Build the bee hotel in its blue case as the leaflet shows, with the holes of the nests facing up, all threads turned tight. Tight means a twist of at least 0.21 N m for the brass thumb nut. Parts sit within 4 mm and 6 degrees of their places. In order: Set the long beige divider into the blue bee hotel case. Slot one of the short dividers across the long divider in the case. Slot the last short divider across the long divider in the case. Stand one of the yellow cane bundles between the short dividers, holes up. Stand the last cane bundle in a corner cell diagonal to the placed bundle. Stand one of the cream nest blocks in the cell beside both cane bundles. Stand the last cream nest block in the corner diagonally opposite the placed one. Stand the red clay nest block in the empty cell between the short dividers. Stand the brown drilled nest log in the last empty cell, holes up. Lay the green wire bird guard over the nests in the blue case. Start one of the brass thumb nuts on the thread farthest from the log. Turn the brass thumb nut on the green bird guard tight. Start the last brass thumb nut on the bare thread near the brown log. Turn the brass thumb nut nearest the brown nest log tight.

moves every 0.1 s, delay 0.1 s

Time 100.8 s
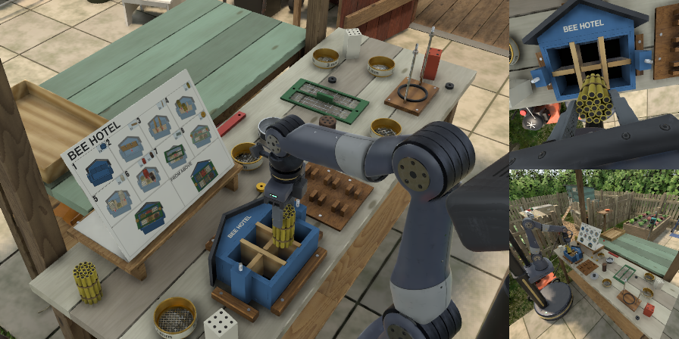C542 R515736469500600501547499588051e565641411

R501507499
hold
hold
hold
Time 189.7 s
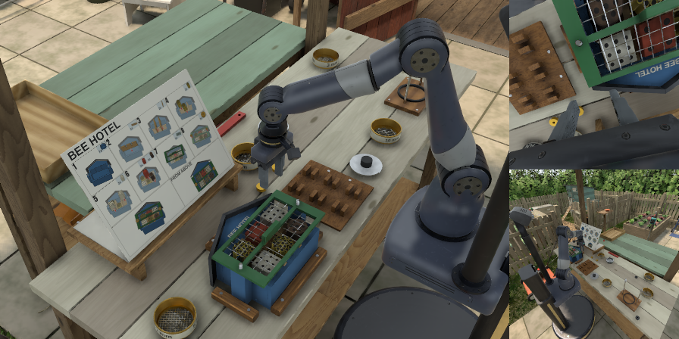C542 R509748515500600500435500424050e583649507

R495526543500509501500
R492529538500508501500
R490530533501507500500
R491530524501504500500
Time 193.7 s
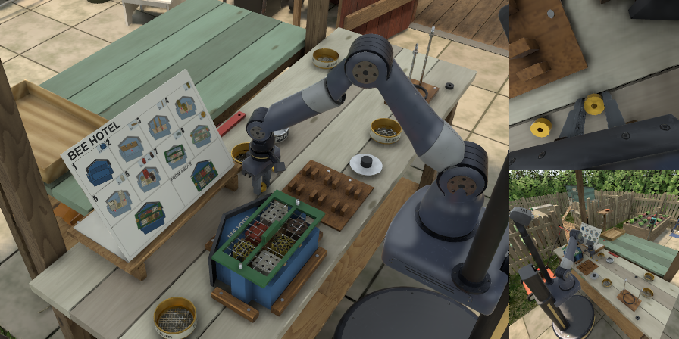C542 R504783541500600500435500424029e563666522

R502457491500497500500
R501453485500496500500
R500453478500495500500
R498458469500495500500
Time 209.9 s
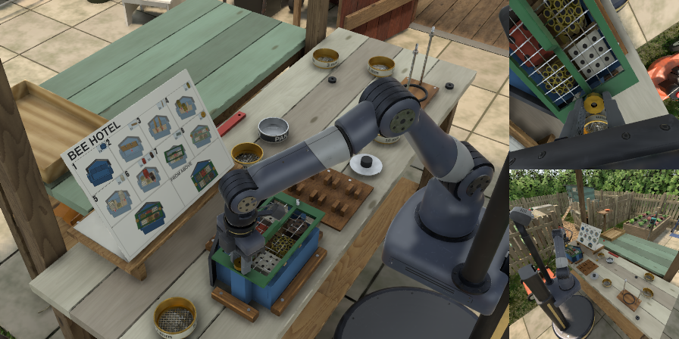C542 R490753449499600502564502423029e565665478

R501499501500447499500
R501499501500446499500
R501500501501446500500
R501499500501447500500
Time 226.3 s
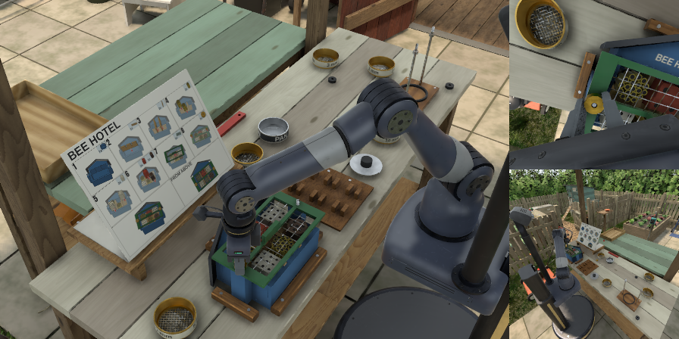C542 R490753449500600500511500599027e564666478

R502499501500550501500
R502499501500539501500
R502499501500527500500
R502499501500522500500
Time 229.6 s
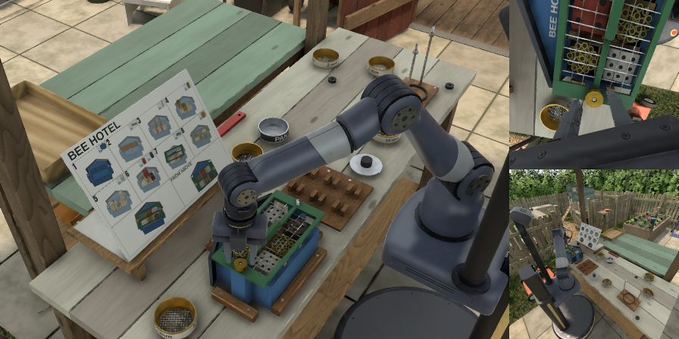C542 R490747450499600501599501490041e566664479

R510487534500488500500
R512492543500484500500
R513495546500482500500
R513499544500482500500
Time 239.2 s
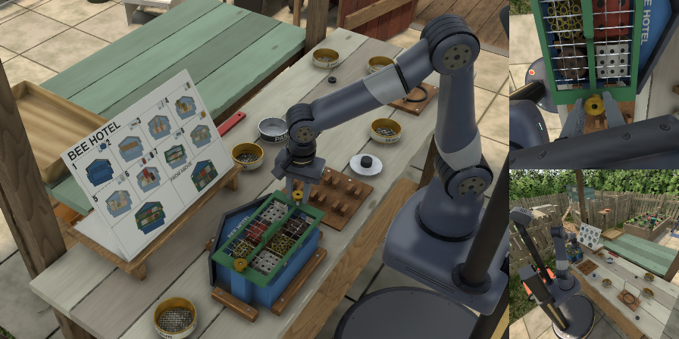C542 R525749498500600501408500538029e595644501

R501505500
R500499501
R500495501
hold
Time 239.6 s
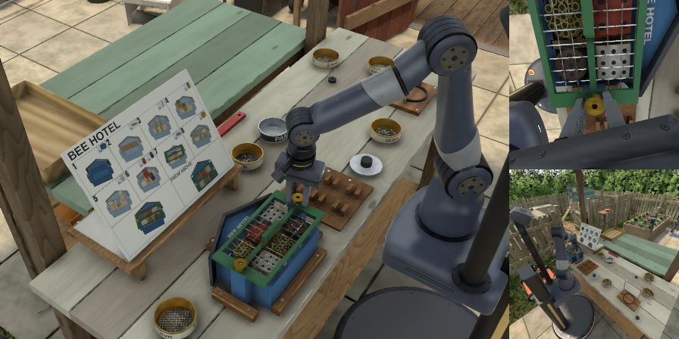C542 R525751498501600501408500538029e594644501

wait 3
R500498500
R501497500500500501500
R501499500
R501502500
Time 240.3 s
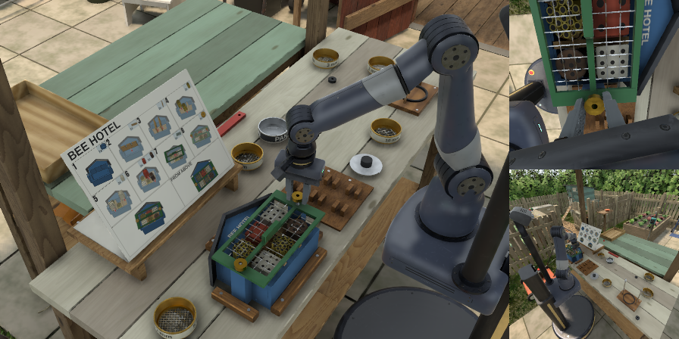C542 R524750498500600501408500538029e595644501

R501504500
R501499501
hold
R501499500
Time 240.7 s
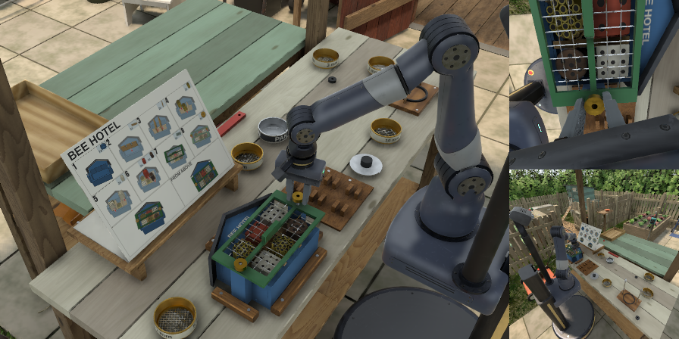C542 R525750498500600501408500538029e595644501

R501500500
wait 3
R502499501499500501500
R502498501
R502500501499500500500
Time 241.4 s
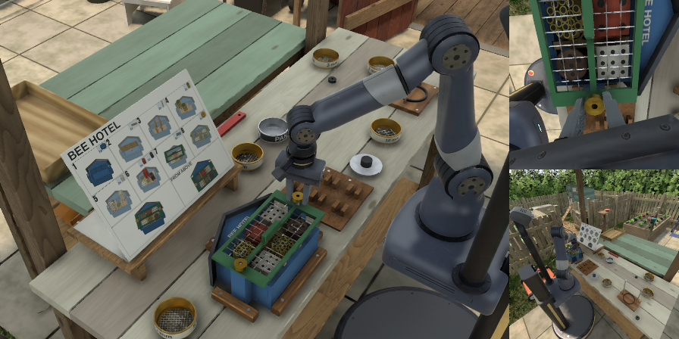C542 R525750498499600500408499538029e596644501

R501502501
R501504501
R501505501
R501505501
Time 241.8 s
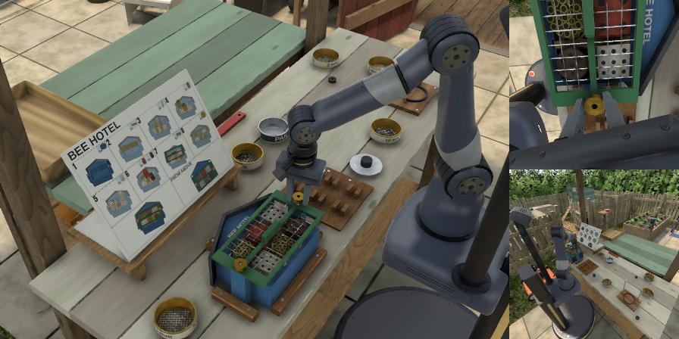C542 R525751498499600499408500538029e595644501

R501504501
R501499501
hold
hold
hold
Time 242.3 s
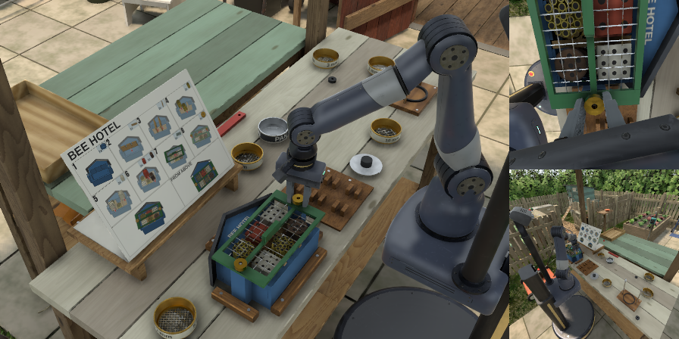C542 R525752498499600499408500538029e594644501

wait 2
R501499501500522500505
R501499501500545500500
R501499500499552500500
R501499500499553499500
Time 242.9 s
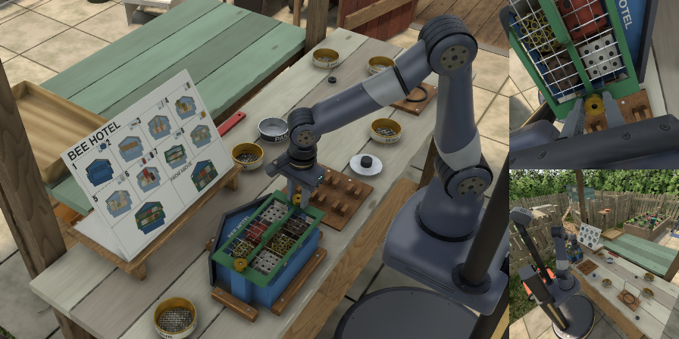C542 R525752498499600500432500573029e595644501

R502499500499553499500
R502499500499550499500
R502499499499538499500
R502499499499525500500
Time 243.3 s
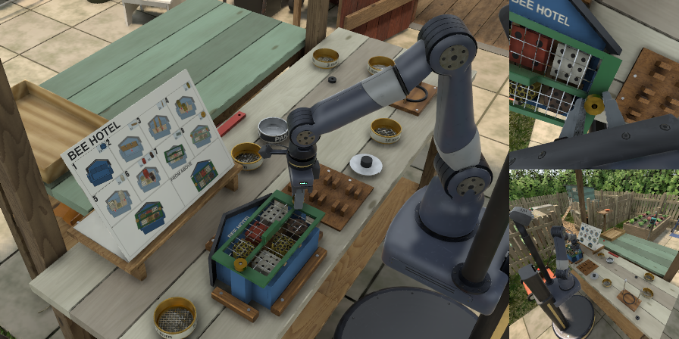C542 R525752498499600500501500600029e594644501

R502499499499519500500
R502499499499518500500
R502499498499517500500
R502499498498519500500
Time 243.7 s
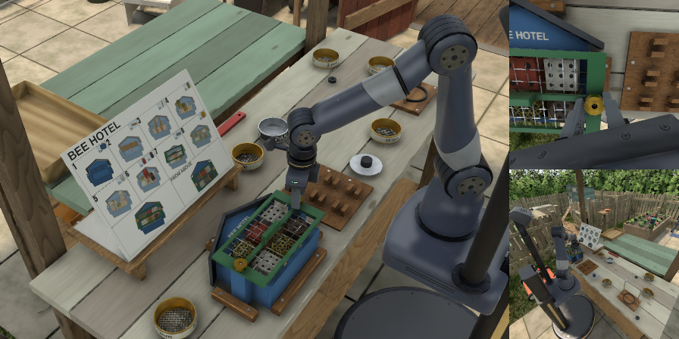C542 R525752498499600500531500595029e595644501

R502499498498532500500
R502499498498546499500
R502499498498552499500
R501499498499553500500
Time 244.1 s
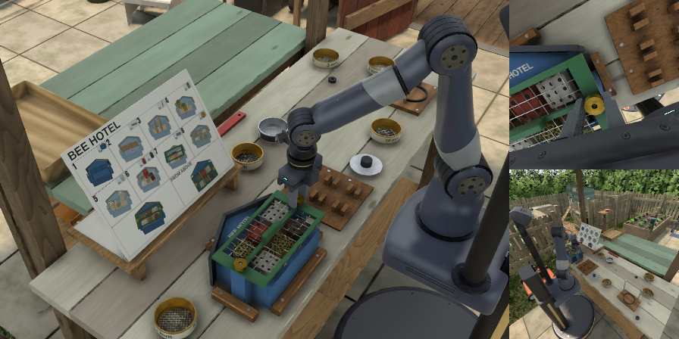C542 R525752498499600500576500565029e594644501

R501499498499553500500
R500499498498553500500
R500499498498554500500
R499499498499553500500
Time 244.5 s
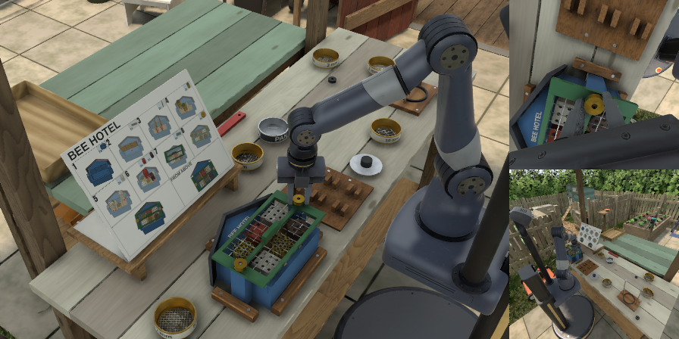C542 R525752498500600500599500489029e595644501

R499499498499552500500
R499499498499553500500
R498499498499553500500
R498499498499550500500
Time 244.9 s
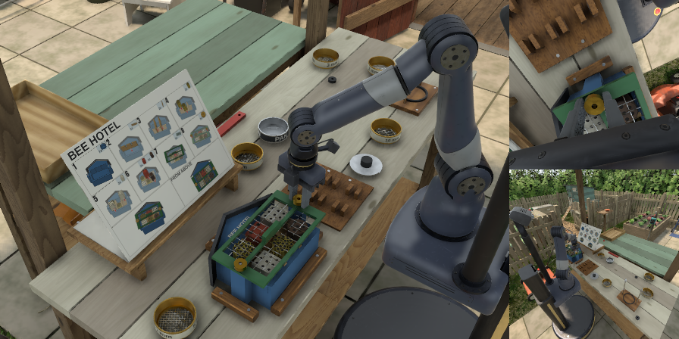C542 R526752498500600500561500421029e595644501

R498499499499531501500
R498499499499511501500
hold
hold
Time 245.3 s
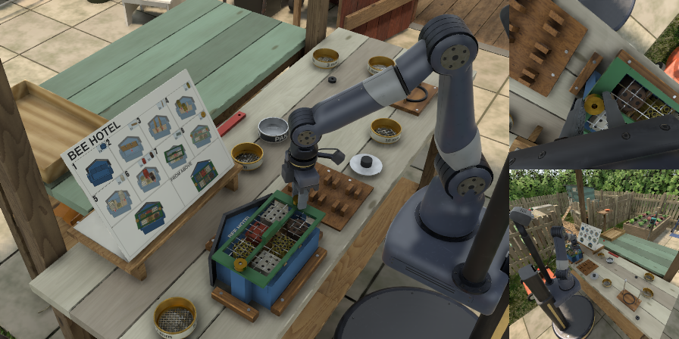C542 R526752498500600500528500404029e595644501

R500500500500500500500
hold
hold
hold
R501499500500500500500
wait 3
R499499500499477501510
R498499499499455501508
R499500500500449500500
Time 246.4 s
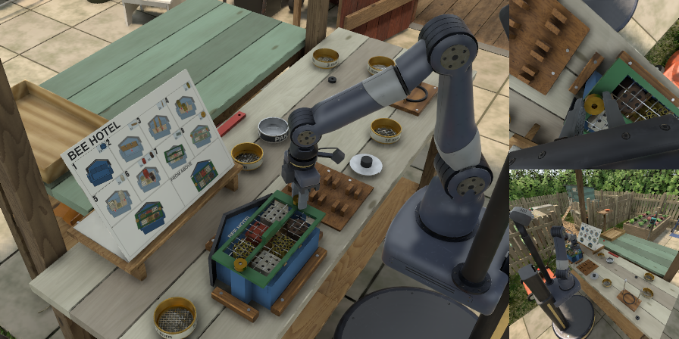C542 R525752498500600499541500409034e595644501

R500500500500449500500
R501499501500449500500
R501499501500448500500
R501499501499448500500
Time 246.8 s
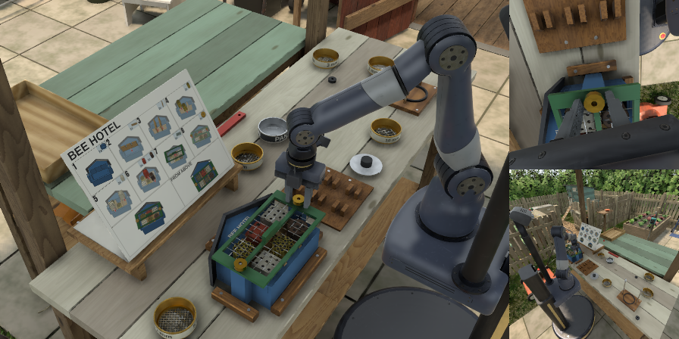C542 R525752498500600499593499464037e594644501

R501500500499449500500
R501500501500449501500
R501499501500449501500
R501499501500449500500
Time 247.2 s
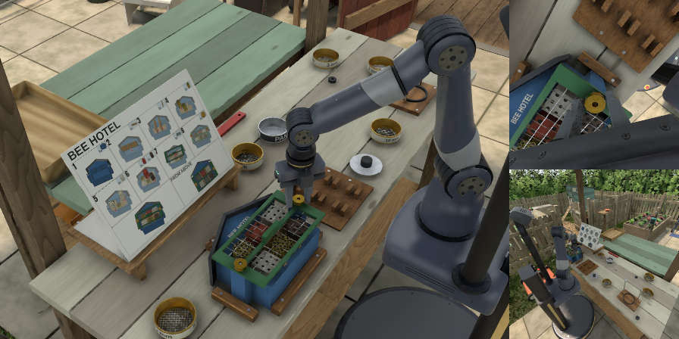C542 R525752498501600499591500541037e594644501

R501499500500449500500
R501500500500449500500
R501500501500448500500
R501499501500449500500
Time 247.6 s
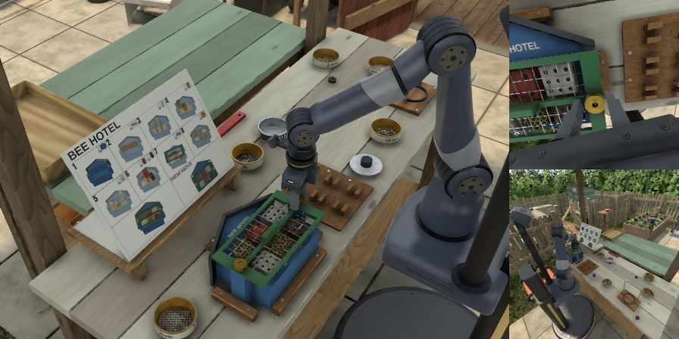C542 R525752498501600500536500593037e594644501

R501499500500449501500
R501499500500449501500
R501499501500449500500
R500499501500449500500
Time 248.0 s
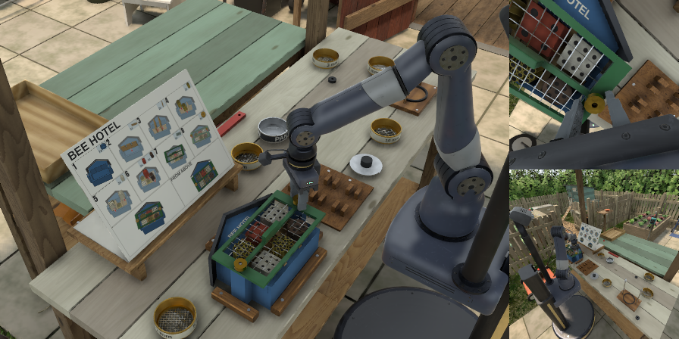C542 R525752498500600501460500592037e594644501

R500500501500448500500
R501500500500449500500
R501499500500448501500
R501499501500449501500
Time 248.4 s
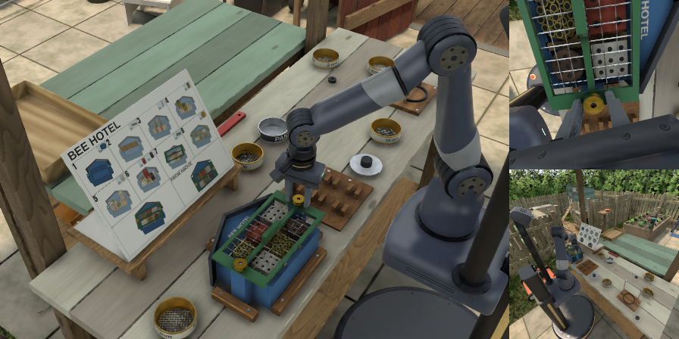C542 R525752498500600501407500536037e594644501

R501499501500449500500
R500499500500448500500
R500500500500452500500
R501500501500470500500
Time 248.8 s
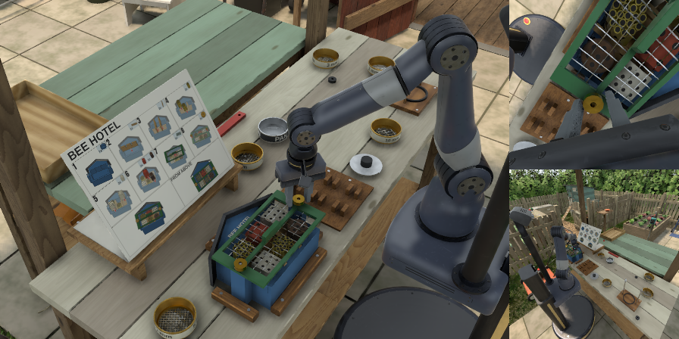C542 R525752498500600500409500460037e595644501

hold
hold
hold
R501499500500522501487
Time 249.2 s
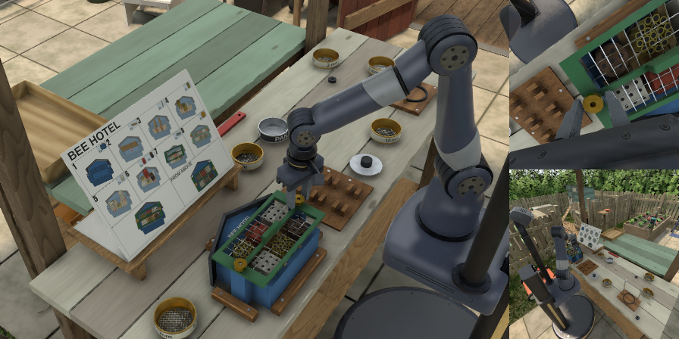C542 R525752498500600500422500437037e594644501

R501499500500544501500
R501499501499551500500
R499500500499551500500
R500500500500551500500
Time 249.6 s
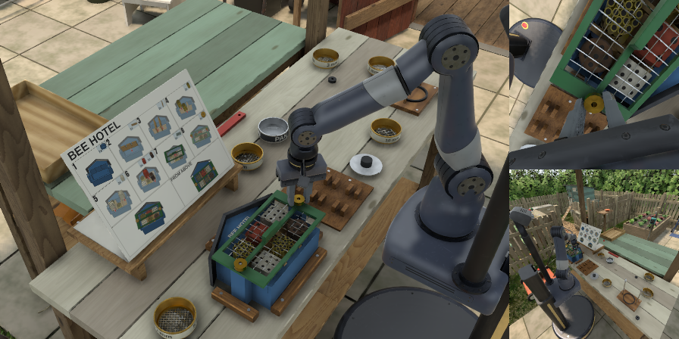C542 R525752498499600500401499484029e595644501

R500500500500552500500
R500500500500552500500
R500500500500552501500
R500500500499551501500
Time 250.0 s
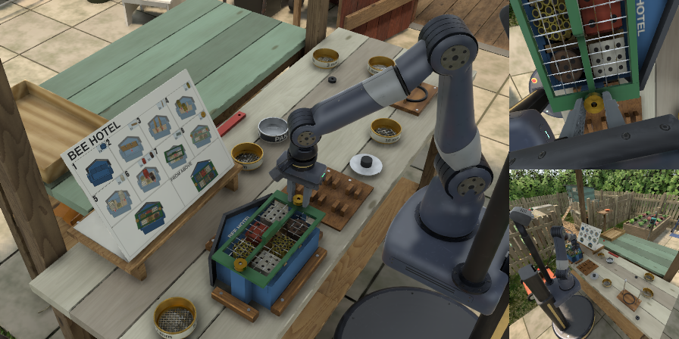C542 R525752498500600501419499559029e595644501

R500500500499551500500
R500500500500551500500
R500500500500551500500
R500500500499551501500
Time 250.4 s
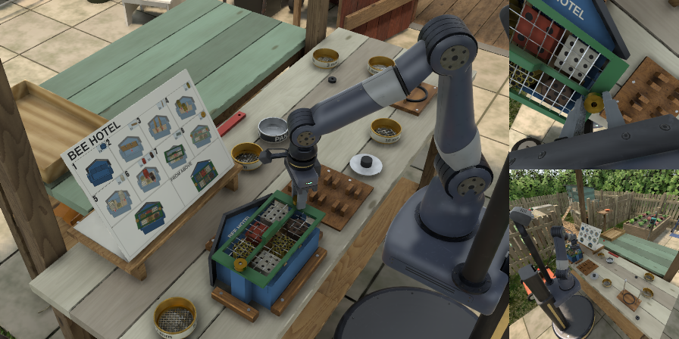C542 R525752498500600501484499599029e594644501

R500499500500551501500
R500499500500551500500
R500499500499551501500
R500500500499552501500
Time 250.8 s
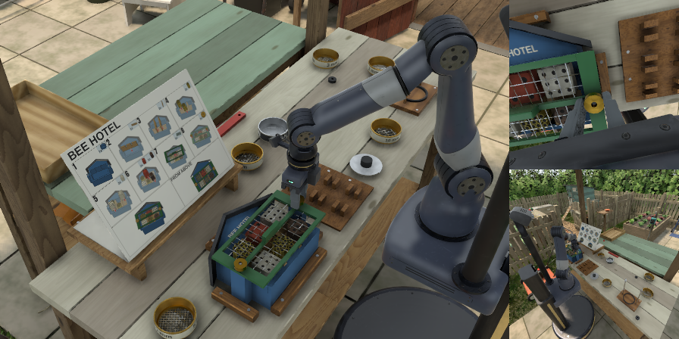C542 R525752498500600501558499582029e594644501

R500500500499552500500
R500500500499552500500
R500500500500552501500
R500500500500552501500
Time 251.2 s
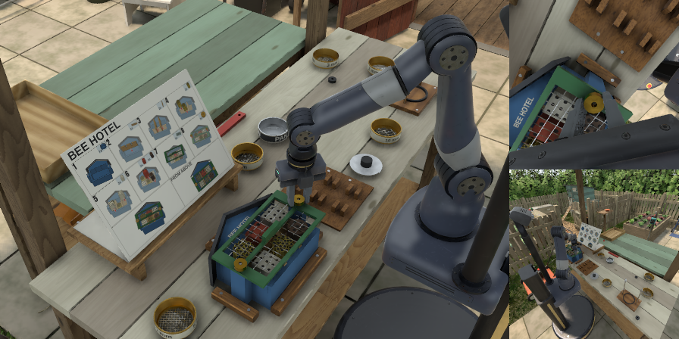C542 R525752498501600500599499517029e594644501

R500500500499552501500
R500500500499552501500
R500500500500551501500
R500500500500552500500
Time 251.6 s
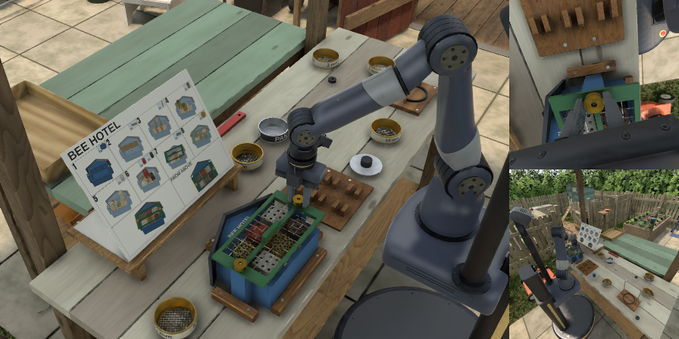C542 R525752498500600500582500442029e594644501

R500500500500548500500
R500499500500530501500
R500499500500511501500
hold
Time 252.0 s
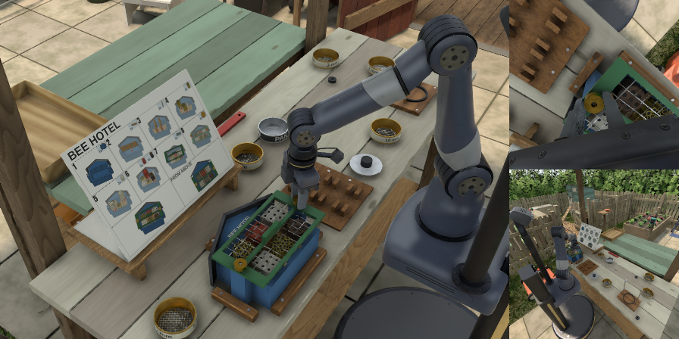C542 R525752498500600500531500405029e594644501

hold
R500499500500477500510
R500499500500454500508
R501500501500446501500
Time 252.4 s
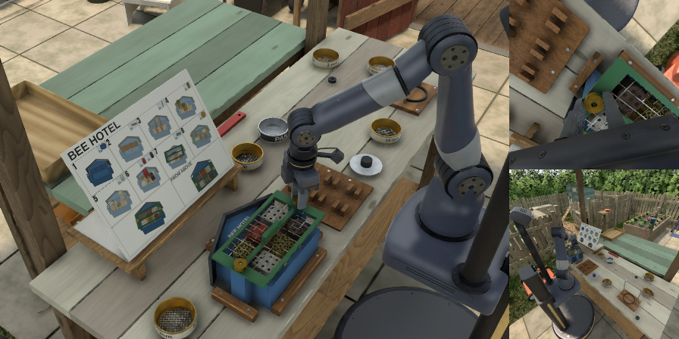C542 R525752498500600500541500409033e594644501

R501500501500446501500
R501499501500446500500
R501499500500447500500
R501500501500446500500
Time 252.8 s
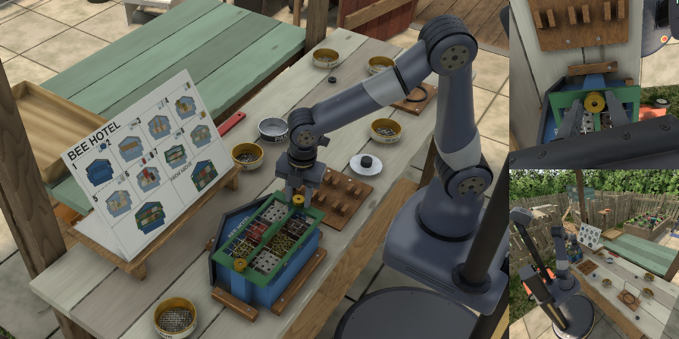C542 R525752498500600500595500468037e594644501

R501500501500446500500
R501500501500447500500
R501499500500447500500
R501499500500447500500
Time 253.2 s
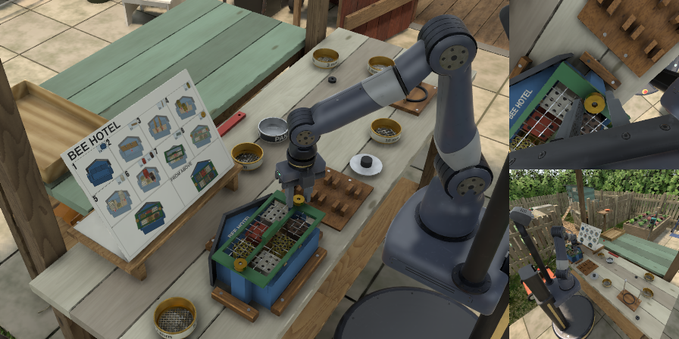C542 R525752498500600500588500547037e594644501

R501499501500446500500
R501500501500447500500
R501500501500446500500
R501500500500446500500
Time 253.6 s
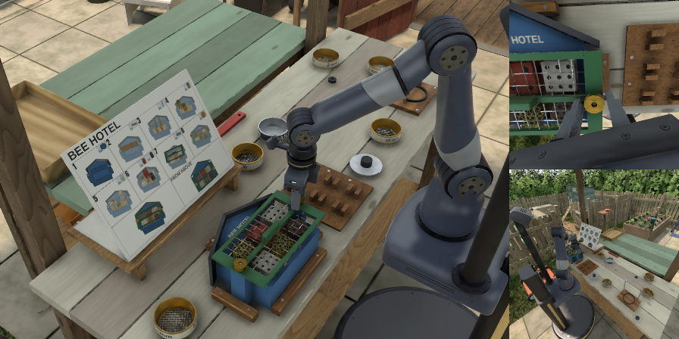C542 R525752498500600500526500596037e594644501

R501499500500446501500
R501499501500446501500
R501499501500447500500
R500500501500446500500
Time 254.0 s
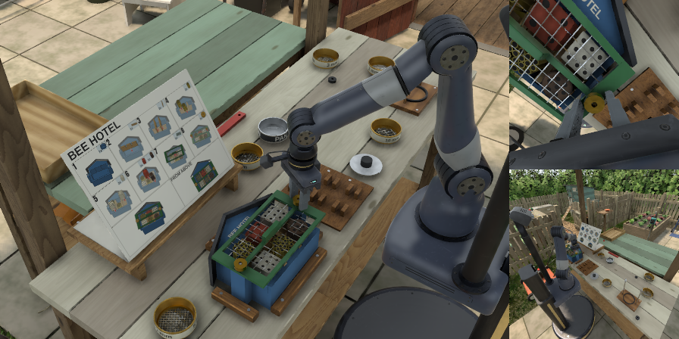C542 R525752498500600500447500585037e595644501

R500500500500447500500
R501499500500446500500
R501499501500446501500
R501500501500446501500
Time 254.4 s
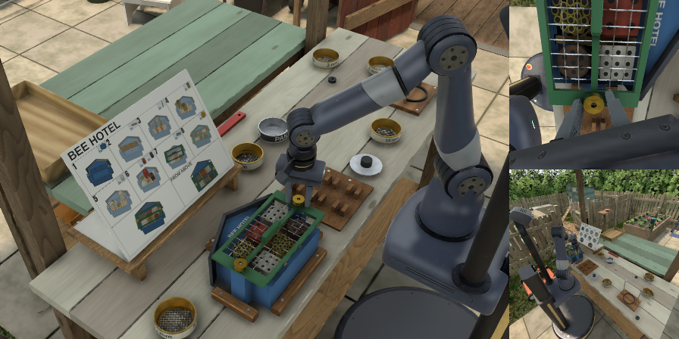C542 R525752498500600500402500520037e594644501

R501500501501447500500
R501499500501446500500
R501499500500454500487
R501499501499492500500
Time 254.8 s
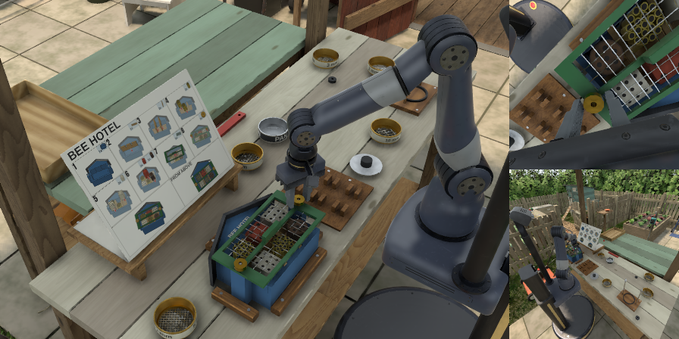C542 R525752498500600501419500442037e594644501

R501500501500532500500
R501500500500550500500
R501500500500554500500
R501500500500554500500
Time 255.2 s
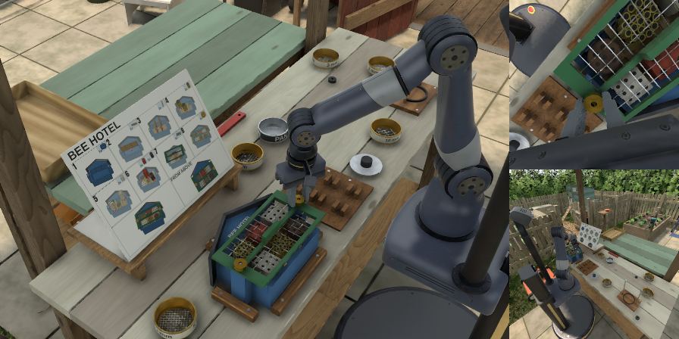C542 R525752498500600501406500465028e594644501

R500500500500554500500
R500500500500553500500
R500500500500554501500
R500500500500554501500
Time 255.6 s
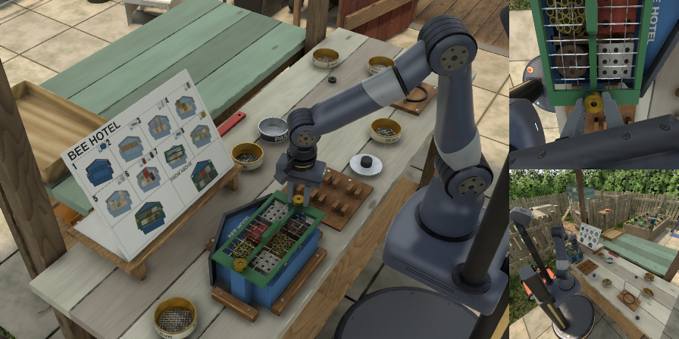C542 R525752498500600501410500544028e594644501

R500500500500554500500
R500500500500553500500
R500500500500554501500
R500500500500554501500
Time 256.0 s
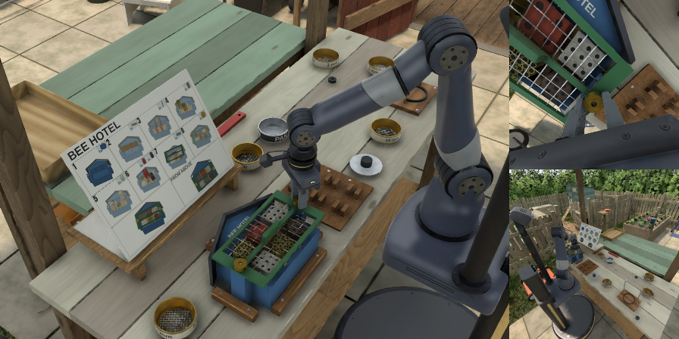C542 R525752498501600501471500596028e594644501

R500500500500553500500
R500500500500554500500
R500500501500554500500
R500500501500554500500
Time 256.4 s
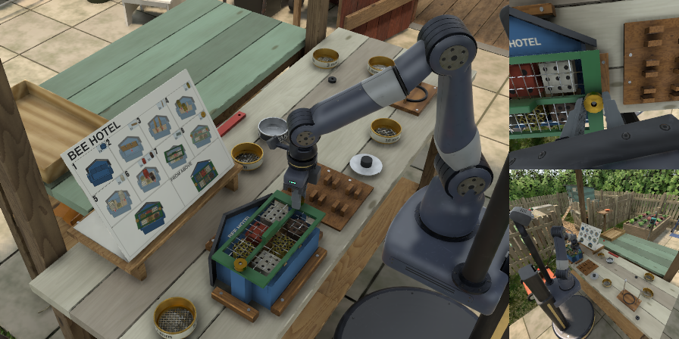C542 R525752498501600500550499587028e594644501

R500500501500553501500
R500500501500553501500
R500500501500553500500
R500500501500553500500
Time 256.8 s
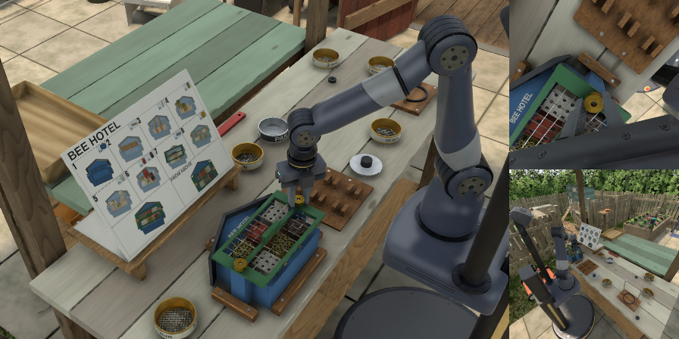C542 R525752498500600500597500523028e594644501

R500500501500554500500
R500500501500554500500
R500500501500554500500
R501500501500555500500
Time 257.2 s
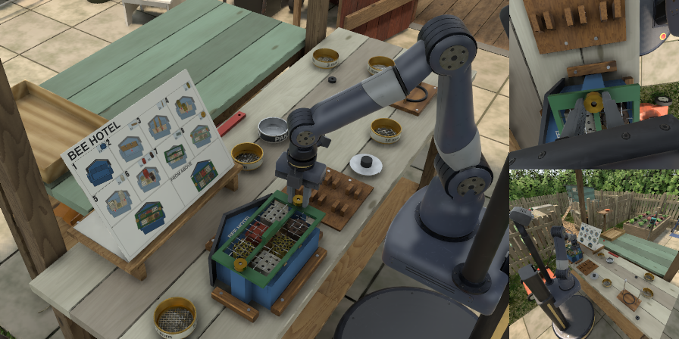C542 R525753498500600500584500446028e594644501

R501500501500551500500
R501500501500531500500
hold
hold
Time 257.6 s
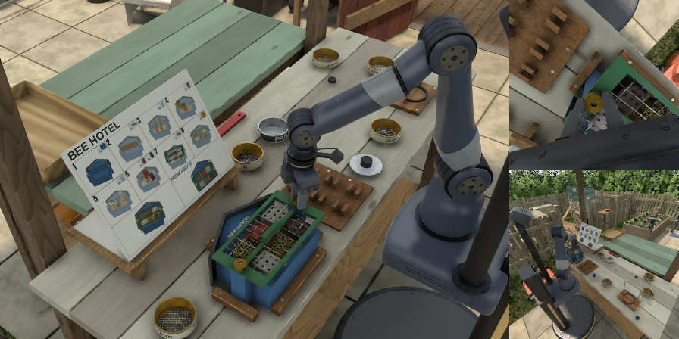C542 R525753498500600500531500405028e594644501

hold
R501500501500478500510
R501500501500455500500
R501499500500447501500
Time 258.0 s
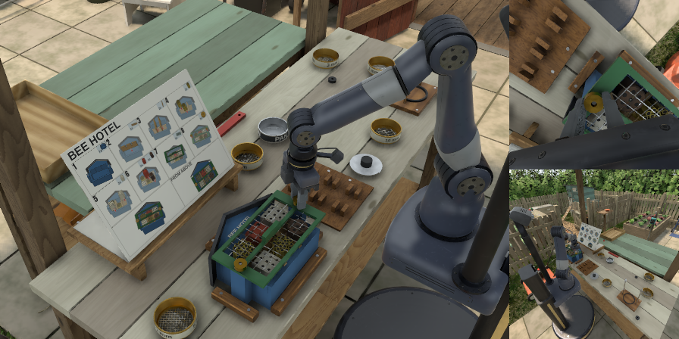C542 R525753498500600500542500409032e594644501

R501499500500446501500
R501499500500447500500
R500500501500447500500
R500500501500446500500
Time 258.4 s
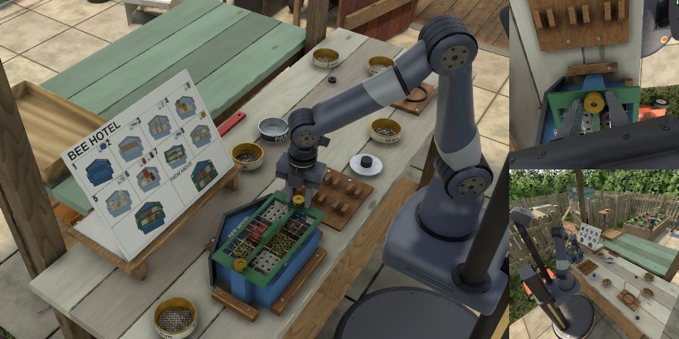C542 R525753498500600500595500468038e594644501

R501499501500446500500
R501499500500447501500
R501499500500446501500
R501500501501446500500
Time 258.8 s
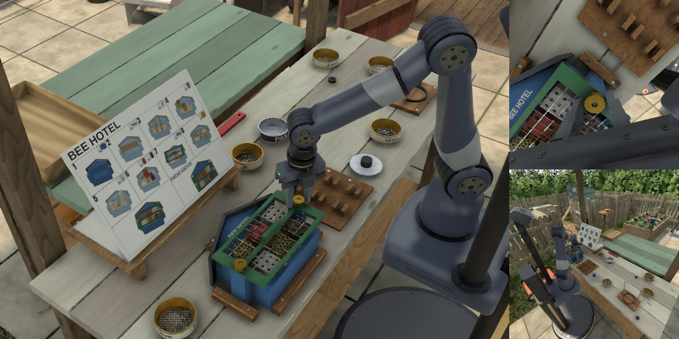C542 R525753498500600499588501547038e594644501

R501500501501447500500
R501499500500447500500
R501499500500447500500
R501500501500447500500
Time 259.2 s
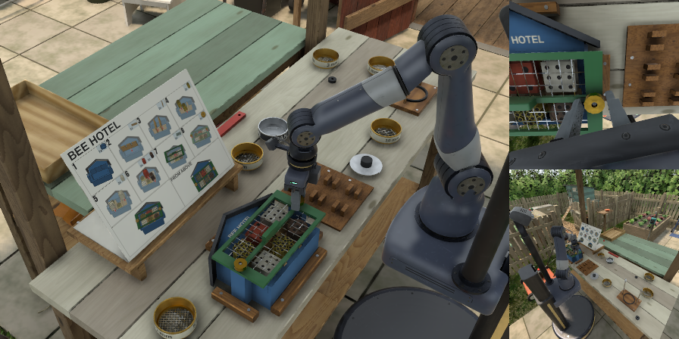C542 R525753498500600500526500597038e594644501

R501500501500447500500
R501499501500446500500
R501499500500446501500
R500499500500447501500
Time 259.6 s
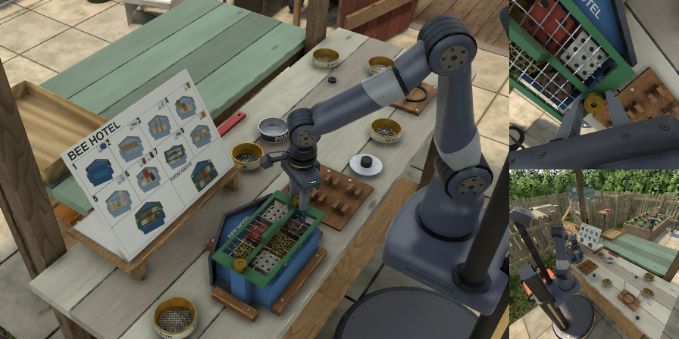C542 R525753498500600500448500585038e594644501

R501500501500446500500
R501500501501447500500
R501499501501446501500
R501499500500447500500
